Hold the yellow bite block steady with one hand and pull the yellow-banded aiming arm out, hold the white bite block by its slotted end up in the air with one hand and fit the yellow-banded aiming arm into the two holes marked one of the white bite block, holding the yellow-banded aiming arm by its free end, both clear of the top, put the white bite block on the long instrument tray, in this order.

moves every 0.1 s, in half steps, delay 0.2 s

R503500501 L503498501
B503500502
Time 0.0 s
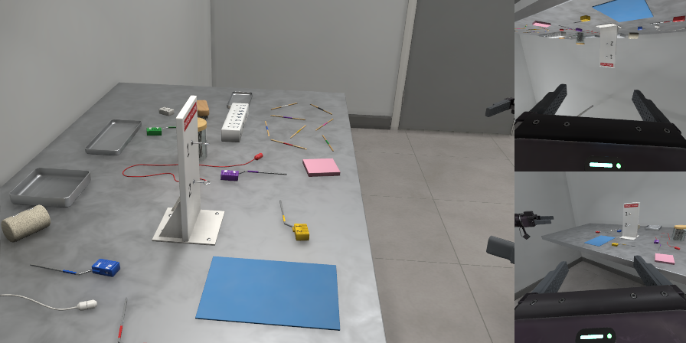C527 R637600510417507444444499583110e730524563 L581591391424507564435493424110e639515328

B510499506
R500498500 L500500500 B519498512
B528497518
B536497523
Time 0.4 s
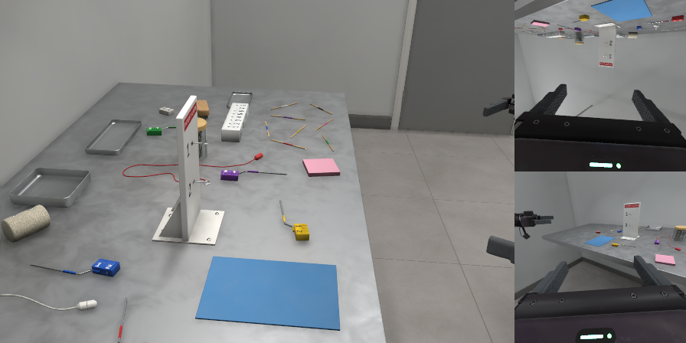C527 R636600510418507444444499583110e727524564 L581591391423507564436493424110e638514328

B543496527
B549496530
B553496533
B554496534
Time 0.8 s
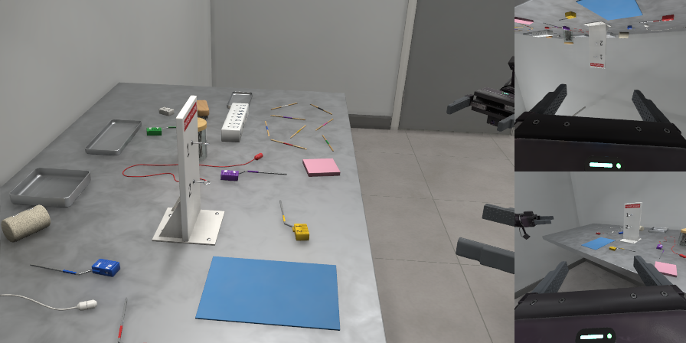C527 R618600513422507438438499579110e705524573 L570591391419507558441493419110e633515332

B554496534
B553496533
B550496532
B545496529
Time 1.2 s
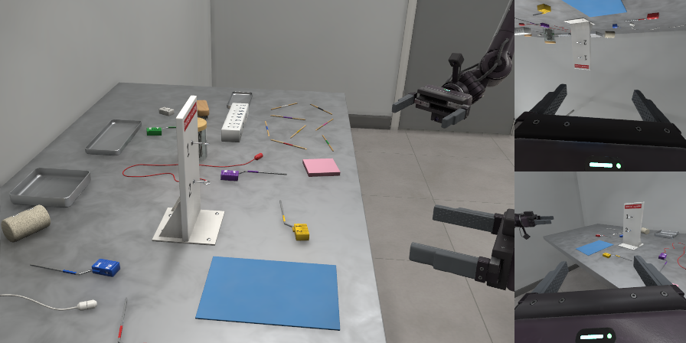C527 R589600515428507431430500572110e670524584 L554591389413507550450493414110e623514336

B539496525
B532497520
B523498514
B514498509
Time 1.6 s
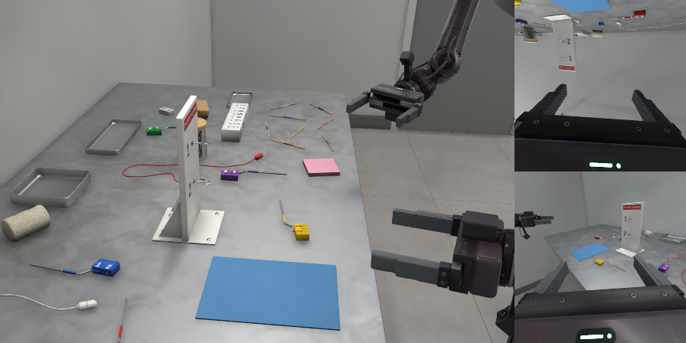C527 R562600514436507424424500564110e639524591 L540591385409507541459493409110e615514339

R506498498
hold
hold
hold
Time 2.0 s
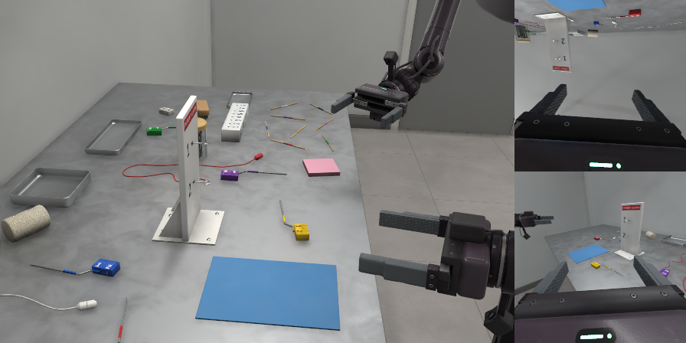C527 R556600514437507422422500563110e628524592 L537591384408507539461493408110e612514340

hold
hold
hold
hold
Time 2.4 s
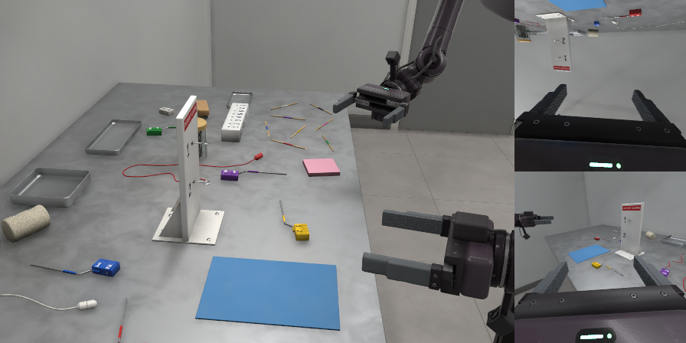C527 R556600514437507422422499563110e628524592 L538591384408507539461493408110e612515341

hold
R495500496503496501496 L500502514495506496497
R484504491506492498487 L496506529490510492491
R474506487511488495500 L490510546485516489500
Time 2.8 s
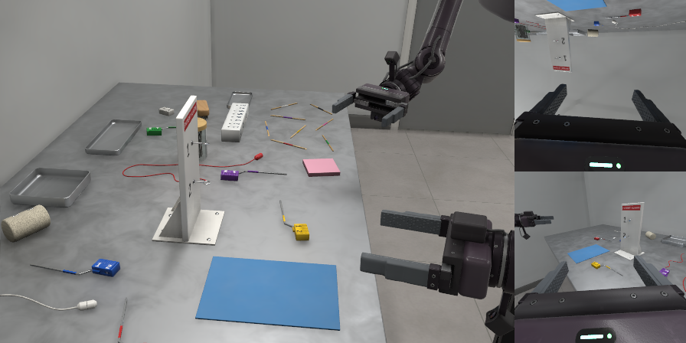C527 R556600513438507422422499562110e628524592 L537591384408508539460492409110e612514340

R469506483514484495479 L488514557481522484485
R466506482515482494500 L489516561479524483500
R469508483515482494492 L491516562479524483494
R471506483517482496500 L493514561479524483500
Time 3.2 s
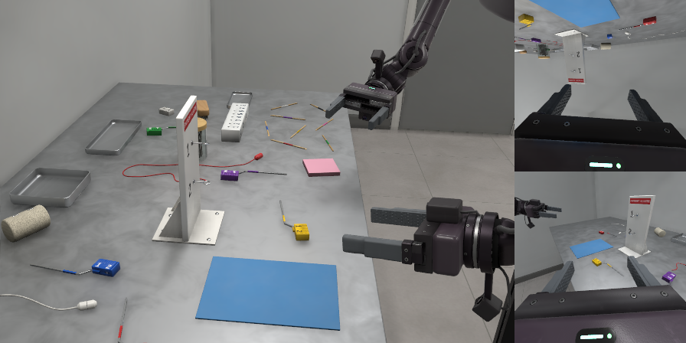C527 R550601510446516417416497554089e624524593 L535594395416522549447486416095e607509339

R470506482515482494491 L494514558479524483494
R468506481515482494500 L494516558479524483500
R467508484514484495492 L494516558480522482494
R467508484514484495500 L492514559480522482500
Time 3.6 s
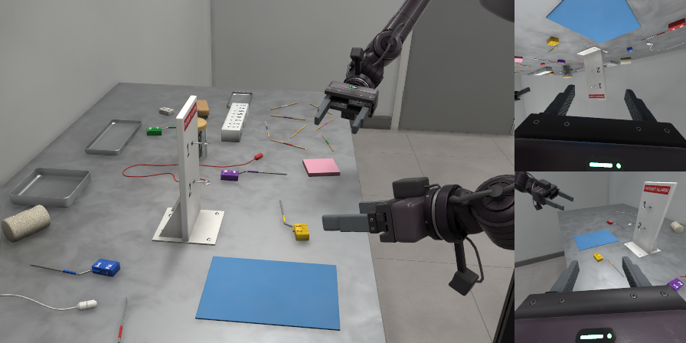C527 R542603506459528413409495541072e618525593 L532598408430541558431481430083e602503338

R469506483517482496492 L494514558479524483494
R469506483517482496500 L495514557479524483500
R469508483515482494491 L494514555479524483494
R467506484515482494500 L494514555479524483500
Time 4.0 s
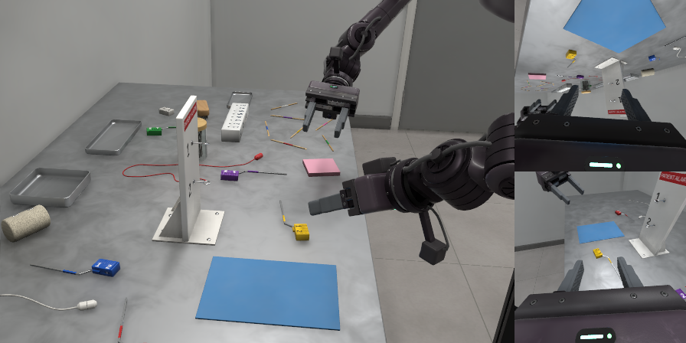C527 R534605502471539413404494528056e609528591 L530601421446558561418481446071e600504338

R467506484515484494492 L494514555478524481494
R470506484515484494500 L494514555478524481500
R468506485517482496495 L494512555480524482494
R467506484515482497500 L496514554480524482500
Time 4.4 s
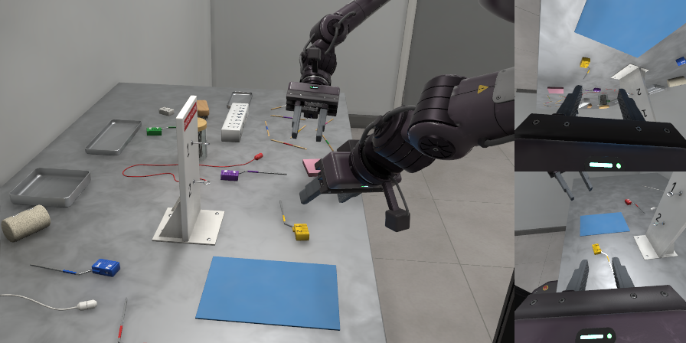C527 R528607499483549414402495517039e598531587 L528604432463572559409484463059e598517342

R468508481514482495490 L496514554478524481496
R469510480515482494500 L496514554478524481500
R473512478514484495500 L496518554479522483496
R484514477511492498500 L499526544485516489500
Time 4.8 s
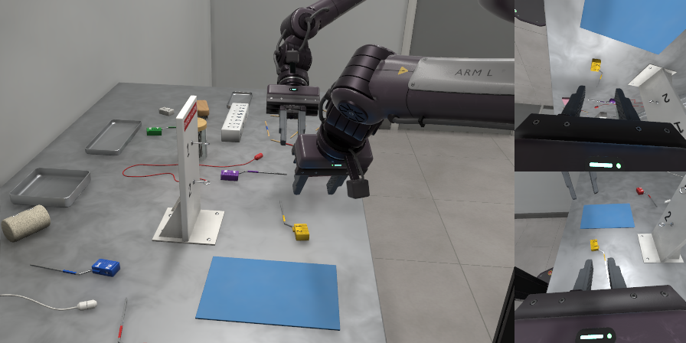C527 R519609494498560420400498501024e584532580 L526608446486585550401494484049e586534353

R497514478504498499500 L502528530491508494500
R505508487 L505518514
R507502495500500500497
R504498499
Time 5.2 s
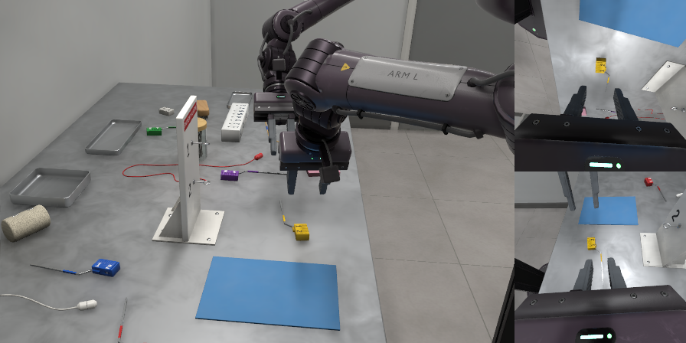C527 R515612490504564423400500495024e574532573 L525614455498591542400500495045e573542367

R502498499
R500498500500500500497
hold
hold
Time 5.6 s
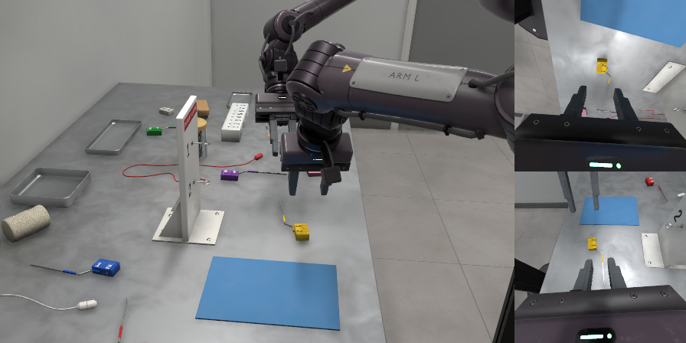C527 R516612489504564423400500495023e574532572 L525614455498591542400500495045e573543367

hold
hold
hold
hold
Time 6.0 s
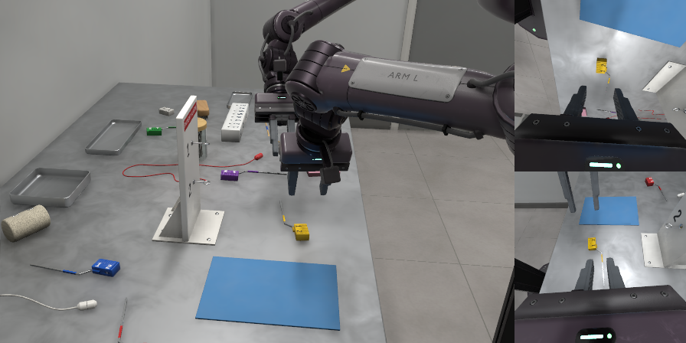C527 R516612490504564423400500495021e574532572 L525614455498591542400500494045e573543367

R504498499 L503498501
L504498499
hold
hold
hold
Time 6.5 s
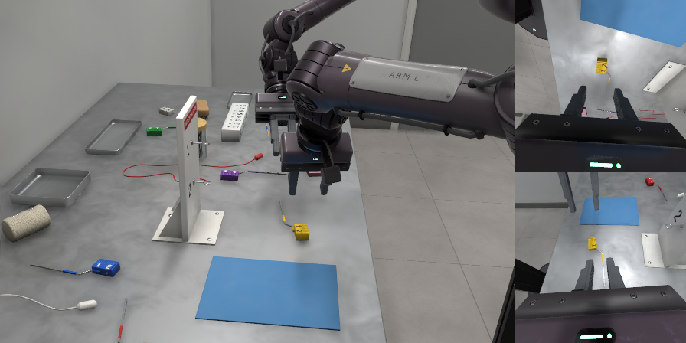C527 R516612490504564423400500495021e574532572 L525614455498591542400500494045e573543367

R502504499 L502502499
R502516499e497518495 L500516500e496518505
R503532501e498536497 L503532501e496536505
R503544501e497544495 L503544501e498546504
R502550499e494544492 L500550500e499546506
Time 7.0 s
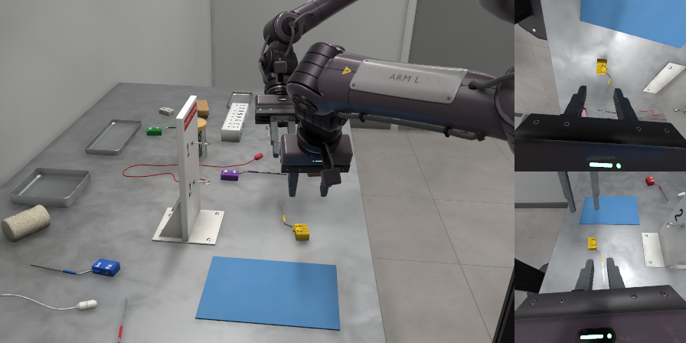C527 R516614489504564423400500495021e574534572 L525615454498591542400500494045e573544367

R502546499e495542493 L503546501e496542505
R503538501e498540497 L504538499e497540502
R503534501e497538499 L502534499e497540502
R503526501e498538501 L502528499e494540502
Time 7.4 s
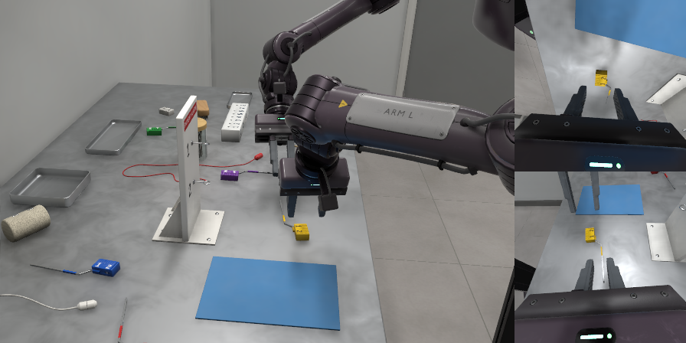C527 R516625489504564423400501495021e574544571 L525626455498591542400500494045e573554368

R503512501 L502512499e494524502
R503502501
hold
hold
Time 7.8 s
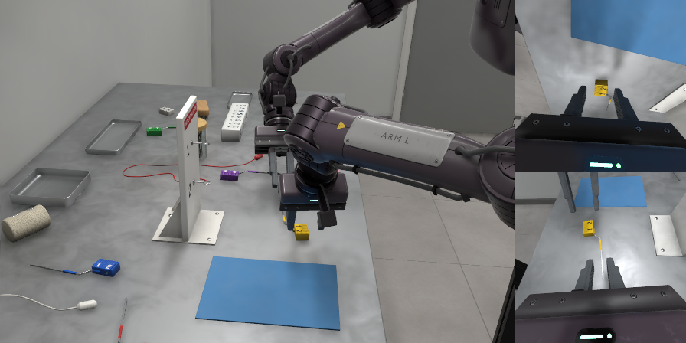C527 R516631490504564423400501495021e575551572 L525632454498591542400500494045e573562367

hold
L500514507500502500496
L499528513500502500494
L500530514
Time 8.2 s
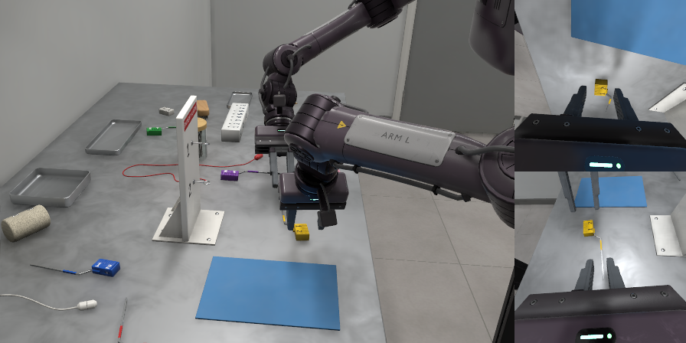C527 R516630490504564423400500495021e575551572 L525632454498591542400500494045e573561367

L504526512
L501520509
L503516508
L502510503
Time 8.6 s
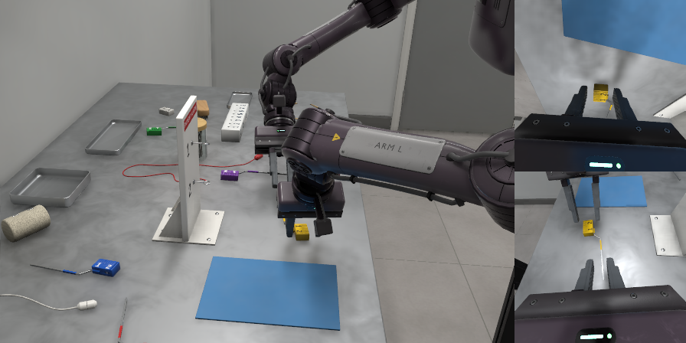C527 R516631490504564423400501495021e575551572 L525638457498591542400500495039e573564370

hold
hold
L503498501500500500461
hold
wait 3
